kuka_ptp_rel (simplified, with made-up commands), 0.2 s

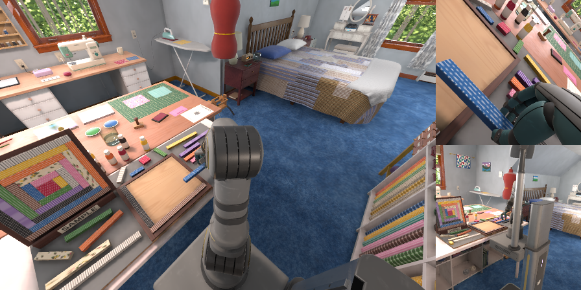R joints 56 10 15 123 29 30 -65, 375 -207 77, -18 -1 -98, 98 0 -18, 18, tips 13 23 104, 20 54 105, 5 54 105. Torso joints 553. Base. Camera -4 99 670, 49 -52 -70, -73 -69 0

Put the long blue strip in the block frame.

PTP_REL {A1 -6.49, A2 -3.79, A3 1.10, A4 3.94, A5 -7.45, A6 -0.85, A7 13.63}
GRIP(3.0)
